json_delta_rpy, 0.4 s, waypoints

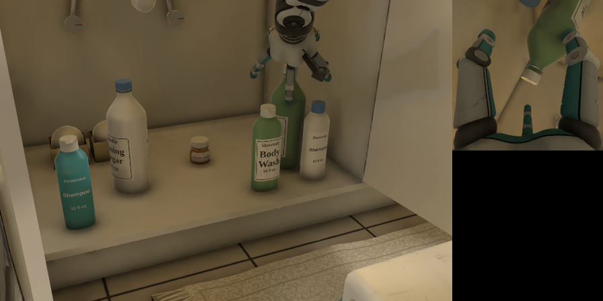R 806 -102 379, 66 -40 -64, 66 71 24, 158, tips 0 -88 147, 86 -28 146, 53 72 148, -52 72 147, -86 -28 147. Camera -116 456 657, 83 -36 -42, -39 -92 1

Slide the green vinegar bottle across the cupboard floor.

{"arm": {"position": {"x": -2.1, "y": 0.5, "z": -4.9}, "rotation": {"roll": 1.0, "pitch": 1.8, "yaw": 0.5}, "thumb": {"thumb_x": 0.0, "thumb_y": 1.0, "thumb_z": -0.5}, "index": {"index_x": -3.0, "index_y": 1.0, "index_z": 0.0}, "middle": {"middle_x": -1.7, "middle_y": -1.6, "middle_z": -1.2}, "ring": {"ring_x": 0.7, "ring_y": -1.6, "ring_z": -1.2}, "little": {"little_x": 3.0, "little_y": 1.0, "little_z": 0.0}}}
